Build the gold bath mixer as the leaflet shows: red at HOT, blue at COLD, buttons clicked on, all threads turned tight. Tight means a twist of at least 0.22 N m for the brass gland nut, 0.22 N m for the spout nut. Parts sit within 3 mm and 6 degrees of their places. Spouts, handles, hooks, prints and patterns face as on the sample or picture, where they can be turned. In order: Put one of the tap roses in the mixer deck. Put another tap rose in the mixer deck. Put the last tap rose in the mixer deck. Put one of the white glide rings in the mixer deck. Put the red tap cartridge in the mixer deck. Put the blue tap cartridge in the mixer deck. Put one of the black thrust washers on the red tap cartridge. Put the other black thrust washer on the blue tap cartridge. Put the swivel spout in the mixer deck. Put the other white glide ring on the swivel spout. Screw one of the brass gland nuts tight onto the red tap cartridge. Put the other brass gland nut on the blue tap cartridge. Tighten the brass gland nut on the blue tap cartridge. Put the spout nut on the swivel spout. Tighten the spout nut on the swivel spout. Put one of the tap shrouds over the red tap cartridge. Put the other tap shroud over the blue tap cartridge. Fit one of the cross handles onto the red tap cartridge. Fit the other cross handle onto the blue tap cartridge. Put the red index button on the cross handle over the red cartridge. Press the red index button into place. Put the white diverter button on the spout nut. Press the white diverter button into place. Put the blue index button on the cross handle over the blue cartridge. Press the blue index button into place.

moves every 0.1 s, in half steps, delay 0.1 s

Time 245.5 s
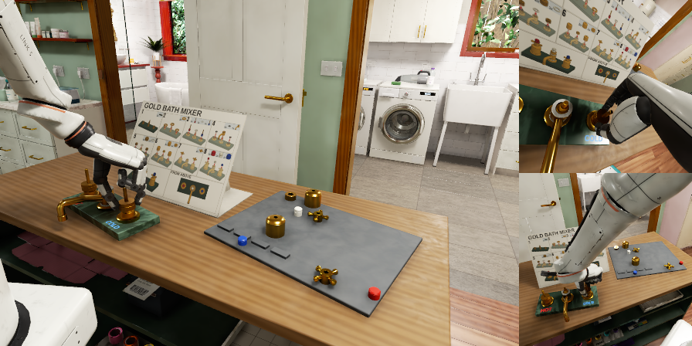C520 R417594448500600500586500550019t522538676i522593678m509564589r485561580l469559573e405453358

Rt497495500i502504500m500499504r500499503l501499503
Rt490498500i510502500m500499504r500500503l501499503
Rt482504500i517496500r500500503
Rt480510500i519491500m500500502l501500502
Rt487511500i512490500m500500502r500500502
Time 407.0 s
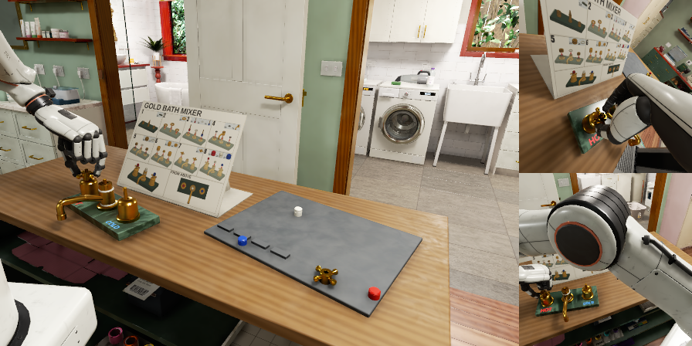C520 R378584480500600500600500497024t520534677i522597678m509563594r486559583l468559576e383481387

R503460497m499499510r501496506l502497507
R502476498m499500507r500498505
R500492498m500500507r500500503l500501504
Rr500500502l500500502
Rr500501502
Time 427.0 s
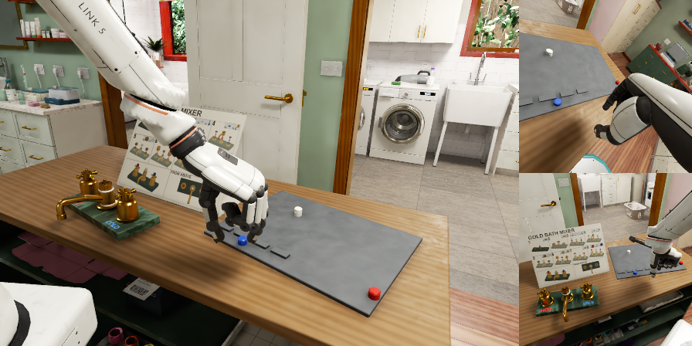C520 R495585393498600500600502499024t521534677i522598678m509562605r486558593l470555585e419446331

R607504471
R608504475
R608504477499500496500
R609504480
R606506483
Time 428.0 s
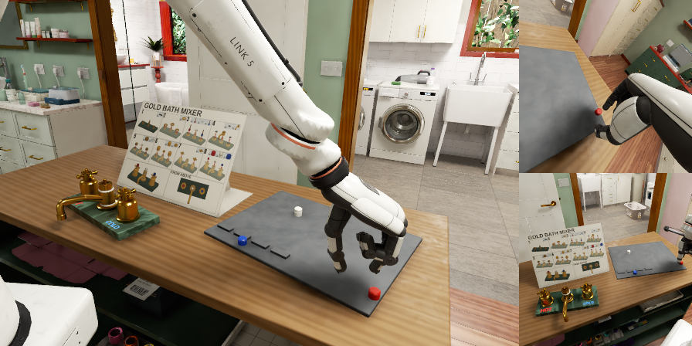C520 R551594382498600500600502501024t521534677i522598678m509562605r486558593l470555585e452458342

R538540494499500496500
R516524500
hold
R502496502
hold
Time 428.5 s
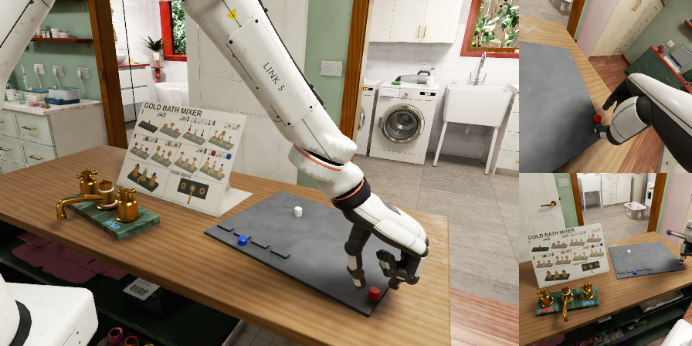C520 R556600381500600500600500501024t521534677i522598678m509562605r486558593l470555585e458462344

hold
hold
R498498502
R496496501
hold
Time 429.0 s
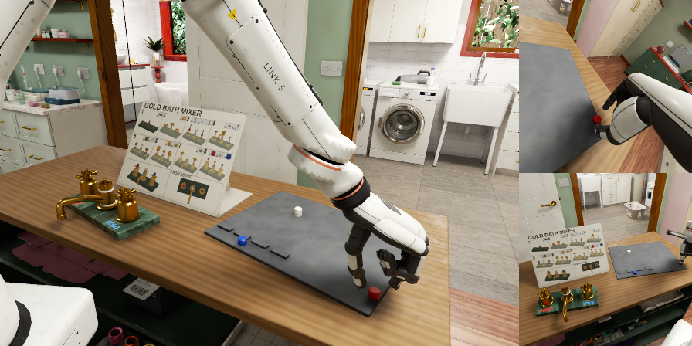C520 R557600381500600500600500501024t521534677i522598678m509562605r486558593l470555585e458462344

hold
hold
R496510501t500505500i499495500
R496520501
R496524499t500504500i500494500
R498520500t500504500i500494500
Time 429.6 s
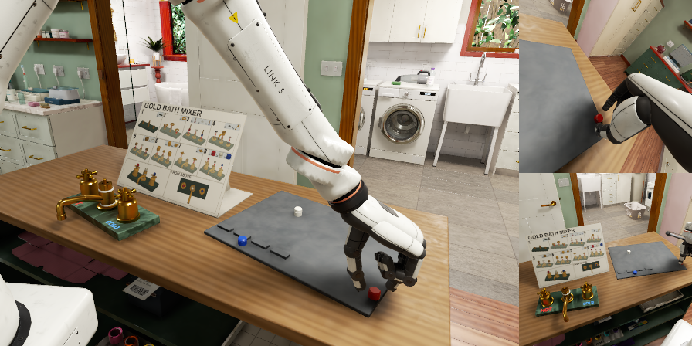C520 R556603381500600500600500501018t521539677i521594678m509562605r486558593l470555585e460463345

R498512500t500504500i501494500
R498502500t500504500i501494500
Rt500504500i501494500
Rt500504500i500494500
Rt500504500i500494500
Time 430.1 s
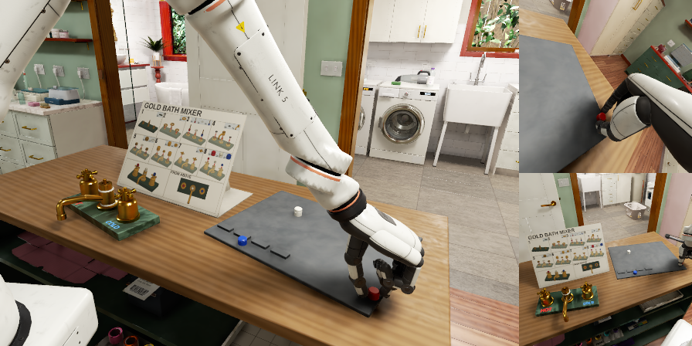C520 R556605381500600500600500501008t521544677i522585679m509562605r486558593l470555585e461464346

Rt500503499i500496498m500500499l500500499
Rt501506498i501493497m500500496r500500497l500501497
Rt501510497i502491496m500499495r500500496l501501496
Rm500500495r500500496l501501496
Rt501511497m500500495r500500496l501501496
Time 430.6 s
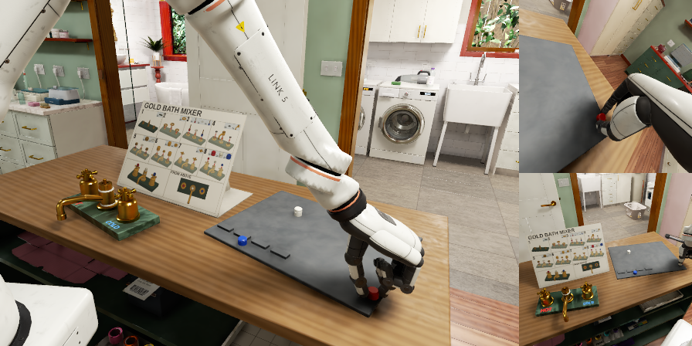C520 R556605381500600500600500501006t521545676i523583678m509562601r486558590l470556581e461464346

R498494500i501491498m500500496r500501496l501501497
R498478502m500500496r500501496l501501497
R493460503m500500496r500501496l500501497
R477442513500498500500m500500496r500501496l500501497
R459436528500496500500t502509498m500500496r500501496l500501497
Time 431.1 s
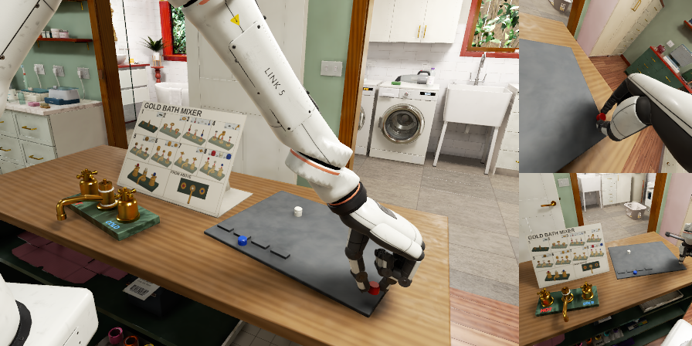C520 R555599382500600500600500501006t521546676i523583678m509562594r486559584l470558576e455460344

R438442545500490500500m500500496l500501497
R422454556500486502500m500501497r499502498
R410466562500484502500
R407478565500482502500
R407486565500480502500
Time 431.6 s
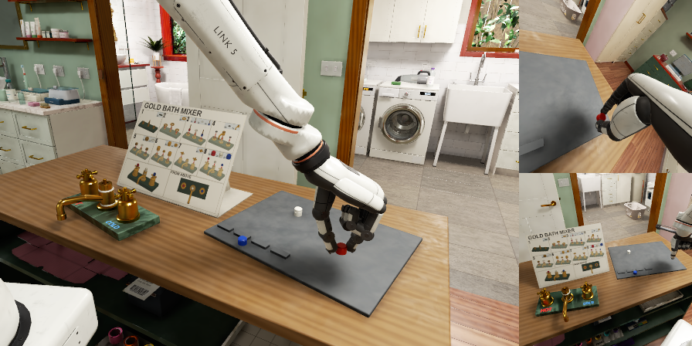C520 R536586396501600500599499511007t521545676i523583678m509563590r486561580l469560573e439452342

R409492566502480502500
R407494565502480502500
R405496565502478502500
R406496563502478502500
R406496561500478502500
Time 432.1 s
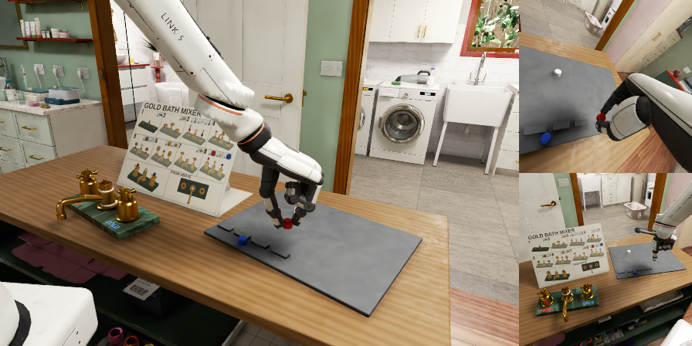C520 R512584413501600500595499530007t521545676i523583678m509564590r485561580l469559573e429449342

R404496562499476504500
R404494560501474504500
R405494558502474502500
R403494556502476502500
R401496555502476502500
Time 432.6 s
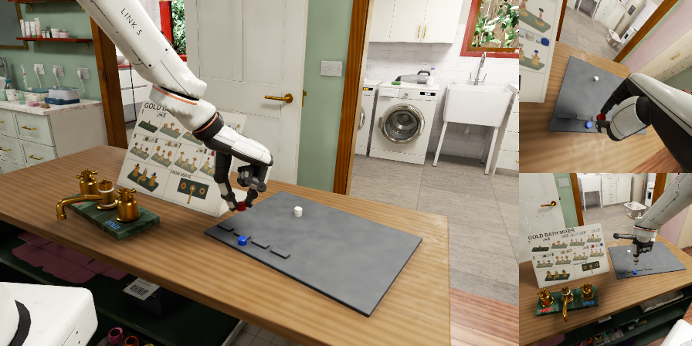C520 R486582430501600499586499550007t521545676i523583678m509564590r485561580l469559573e422448342

R402496554502474502500
R402496554501474504500
R400494553501474504500
R402494552502476502500
R400494551502476502500
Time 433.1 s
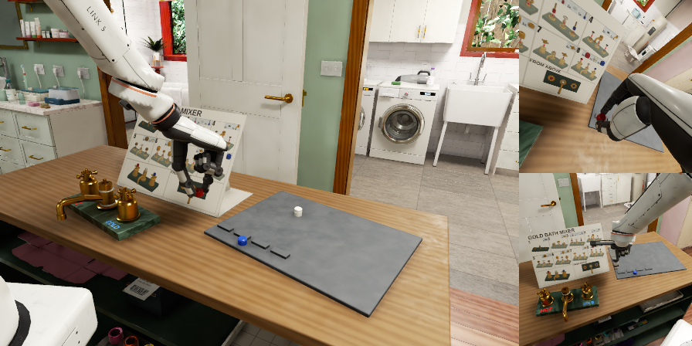C520 R459581444501600500573500569007t521545676i523583678m509564590r485561580l469559573e417448343

R399494549502476502500
R400494545500476502500
R397494546502476502500
R397494546501476504500
R398494544501476504500
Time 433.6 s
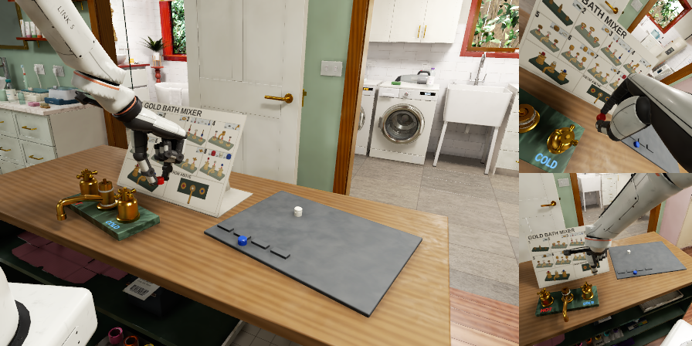C520 R432579457501600500556499583007t521545676i523583678m509564590r485561580l469559573e413449348

R398492542502478502500
R398492541502480502500
R398492542502480502500
R400494541500480502500
R398492541500482502500
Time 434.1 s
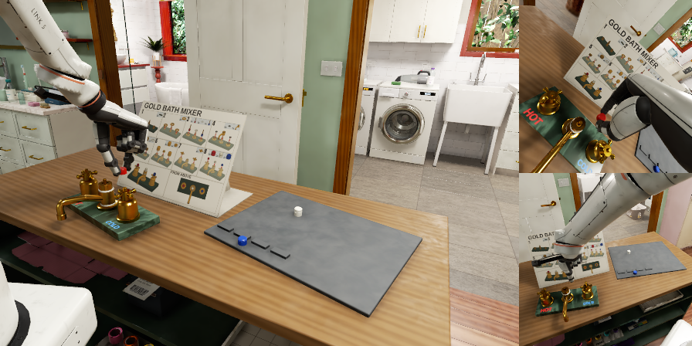C520 R404577469501600500539500592007t521545676i523583678m509564590r485561580l469559573e406452355

R399492539502484502500
R408494534502486502500
R426498528502488502500
R448502519502492502500
R475500509
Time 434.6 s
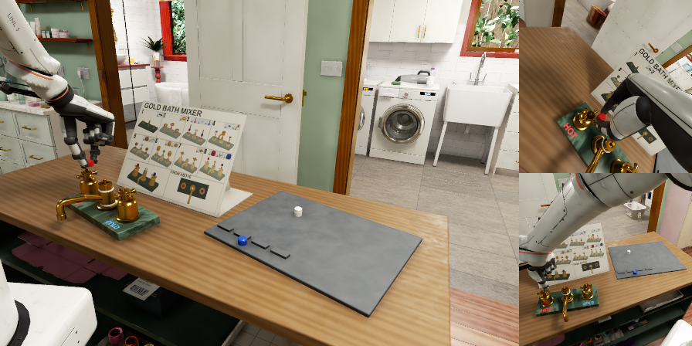C520 R380577479501600499526501597007t521545676i523583678m509564590r485561580l469559573e400456363

hold
R502498498
hold
hold
R506500501
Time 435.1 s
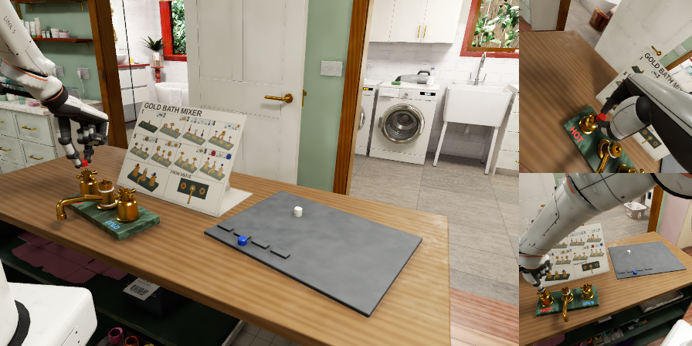C520 R377577480500600500525500597007t521545676i523583678m509564590r485561580l469559573e399457363

R508504502
R506506501
R502506500
R502506500
R502508498
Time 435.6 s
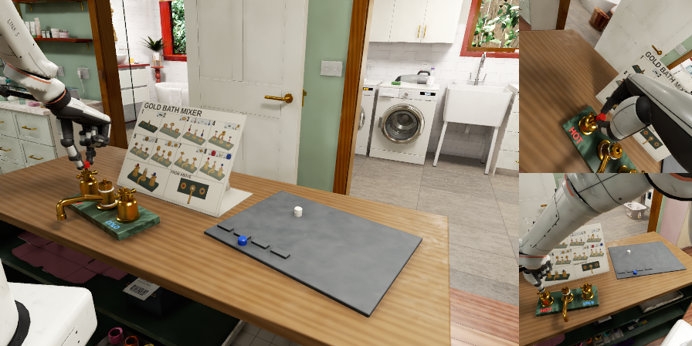C520 R378579481500600500525500597007t521545676i523583678m509564590r485561580l469559573e399457365

R503508497
R501508496
R501510496
R502512498
R502506498
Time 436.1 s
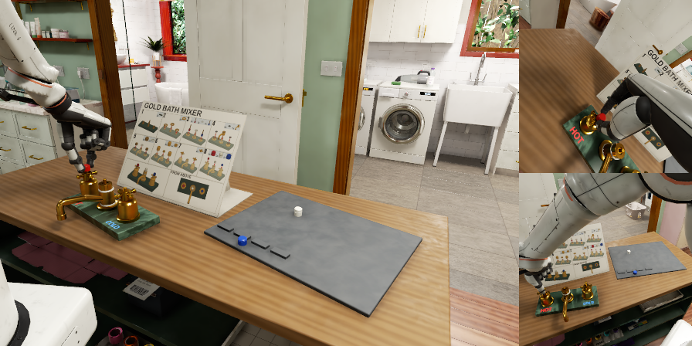C520 R378582481500600500525500597007t521545676i523583678m509564590r485561580l469559573e399458366

hold
hold
Rt501508498i501492497r500501499
R500500498t500503499i500497499r500500499
R500496498t500499500i500501500r500499500
R502492498i500501500r500500501
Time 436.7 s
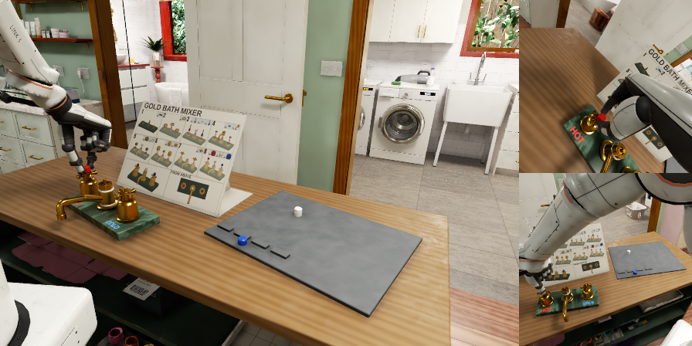C520 R378582481500600500525500597008t521544676i523583678m509563590r486560580l469559572e399458366

R503482497t501499500i500502500
R502472498t501498500i500502500
R502468498t500496500i499505500m500500501l500500501
R502472500502500500500t500491500i499512500m500499507r500499502l500499502
R505480507504500499500i499512500m500499506r500497509l501497507
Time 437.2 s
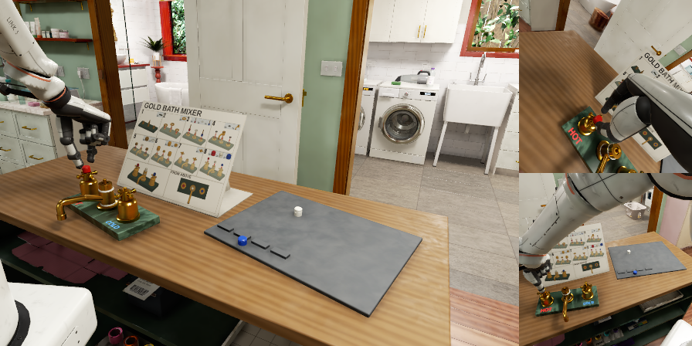C520 R378576481500600500525500597017t521538677i522590678m509563592r486560581l468559573e400456363

R509488514509500498500t500497500m499499510l501498505
R510498521511500496500m499499508r500499504l502497505
R510502521511500496500m500500507r500500503l501498504
R509506516509500498500r500500503
R506508508506500499500m500501502r500500503l500500503
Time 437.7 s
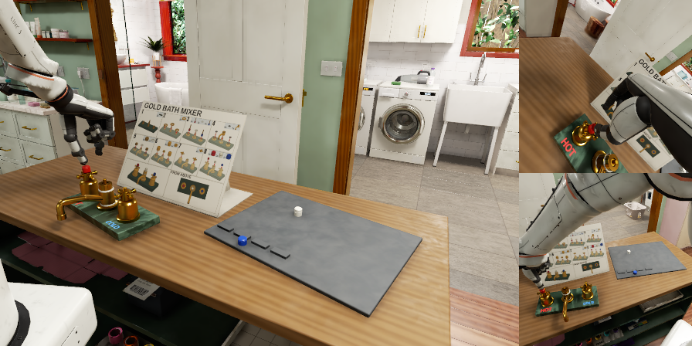C520 R380576487503600508525491596024t521535677i522599678m509562604r486558591l470555582e399457365

R504514501r500500503
R502518498m500500501l500501502
R502526498
R502536498
R504544499
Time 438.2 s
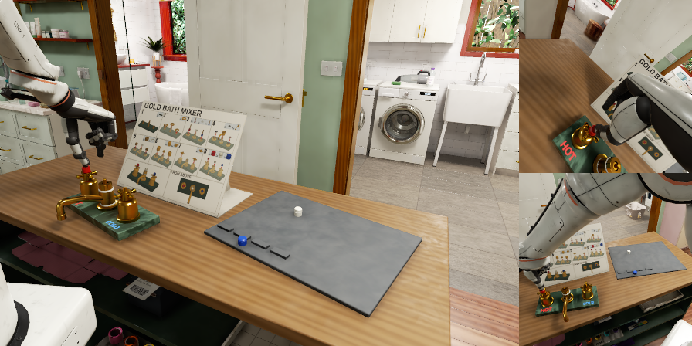C520 R380578487501600509525491596023t520535676i522599678m509562605r486558594l469556585e399458367

R506550499
R508552500t503499502
R507550497
R507542495t504501502
R506532491t505503501
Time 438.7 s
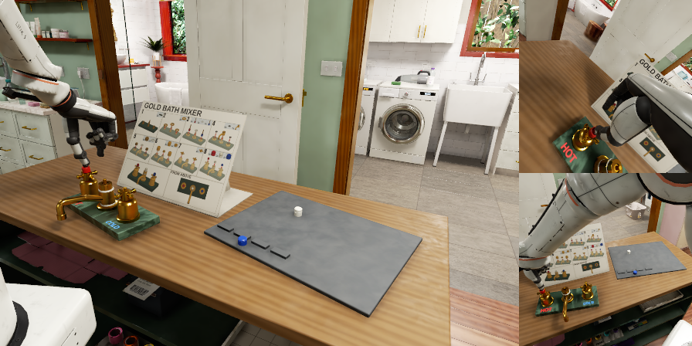C520 R380577488500600510525490596027t519532677i522599678m509562605r486558594l469556585e399459367

R504518491t505504501
R504504493t504503501
R504492499
R502484500
R500484498t500499499
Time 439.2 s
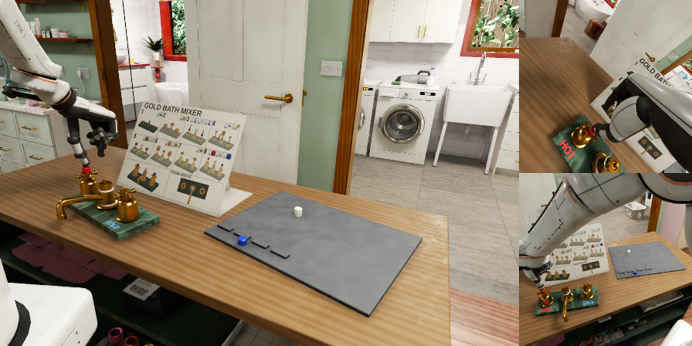C520 R381576487502600509525491596023t524536678i522599678m509562605r486558594l469556585e400458365

Rt498499499
R502496498
Rt498499500
R505496497
R514488491
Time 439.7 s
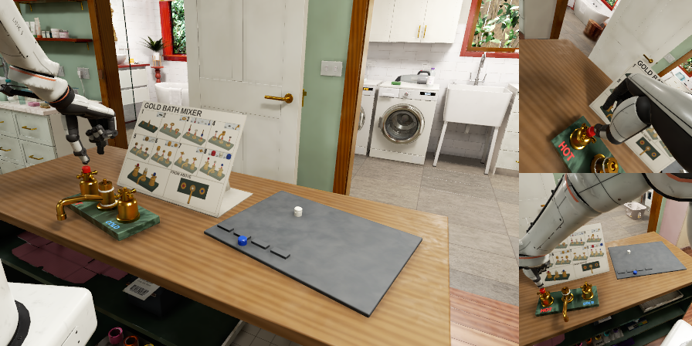C520 R381575487503599510525490596024t522535677i522599678m509562605r486558594l469556585e400457365

R528480484
R551478475
R570484465
R585488458
R593492453498500500500
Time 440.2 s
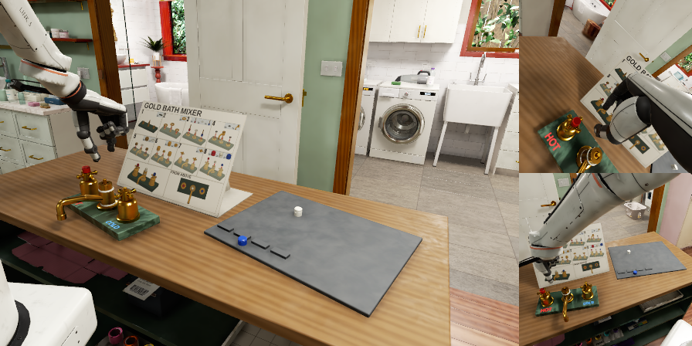C520 R396571480503599510525490596024t522535677i522599678m509562605r486558594l469556585e406452356

R595494452496500501500
R597496452
R599498453
R594500456498502500500
R587498462496502499500
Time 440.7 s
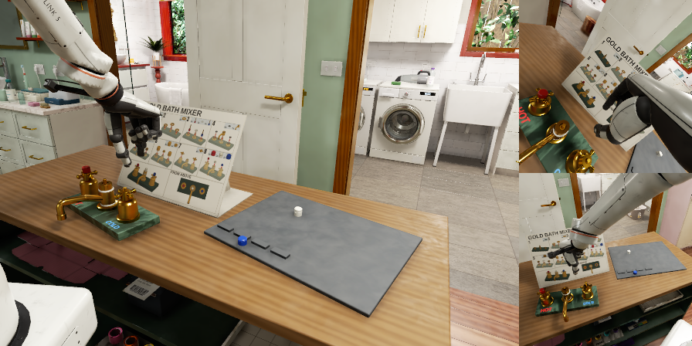C520 R422570468501600508525491596024t522535677i522599678m509562605r486558594l469556585e413448345

R577498468
R572498473
R568498479498500500500
R564498482
R566498482496500499500
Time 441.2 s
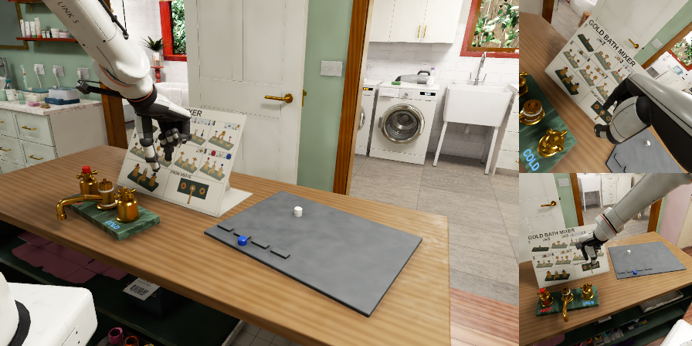C520 R441570461501600507526493596024t522535677i522599678m509562605r486558594l469556585e417448342

R570498483
R575498484
R579500485498500500500
R589502487
R603500489498500500500
